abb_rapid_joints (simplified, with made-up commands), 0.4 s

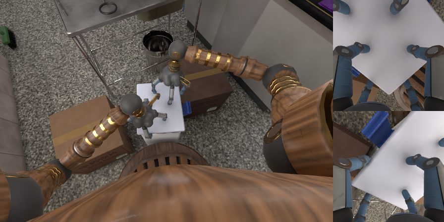R joints 50 59 -101 110 68 -87 -20, 541 -106 464, -12 16 -98, 13 98 15, 139, tips 0 -82 179, 76 0 179, 0 77 179, -90 -2 178. L joints 70 29 -120 135 25 -106 149, 385 28 463, 11 -15 -98, -13 -98 13, 140, tips 0 80 179, 80 0 179, 1 -80 178, -80 1 179. Torso joints 12. Camera 92 -12 1233, 39 -7 -92, -18 -98 0
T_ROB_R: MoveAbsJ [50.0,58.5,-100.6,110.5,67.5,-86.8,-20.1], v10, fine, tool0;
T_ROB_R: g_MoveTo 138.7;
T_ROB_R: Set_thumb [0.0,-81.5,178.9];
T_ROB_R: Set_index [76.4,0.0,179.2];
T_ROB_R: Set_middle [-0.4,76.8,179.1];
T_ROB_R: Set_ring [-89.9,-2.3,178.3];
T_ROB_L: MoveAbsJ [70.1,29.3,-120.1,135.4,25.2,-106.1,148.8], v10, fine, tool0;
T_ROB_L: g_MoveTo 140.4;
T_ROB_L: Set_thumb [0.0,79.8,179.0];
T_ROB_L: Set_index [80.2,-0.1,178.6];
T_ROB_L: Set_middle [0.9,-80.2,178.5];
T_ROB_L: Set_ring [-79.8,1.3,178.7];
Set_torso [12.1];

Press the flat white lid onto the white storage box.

T_ROB_R: MoveAbsJ [50.1,58.3,-100.9,110.5,67.2,-86.6,-20.2], v10, fine, tool0;
T_ROB_R: g_MoveTo 122.9;
T_ROB_R: Set_thumb [0.0,-74.5,179.0];
T_ROB_R: Set_index [69.0,0.0,179.2];
T_ROB_R: Set_middle [-0.4,69.3,179.1];
T_ROB_R: Set_ring [-73.6,1.8,179.3];
T_ROB_L: MoveAbsJ [70.1,29.4,-120.6,135.1,24.7,-105.3,148.8], v10, fine, tool0;
T_ROB_L: g_MoveTo 126.0;
T_ROB_L: Set_index [79.7,0.0,178.7];
T_ROB_L: Set_middle [-0.7,-68.8,178.5];
T_ROB_L: Set_ring [-67.8,-2.2,178.7];
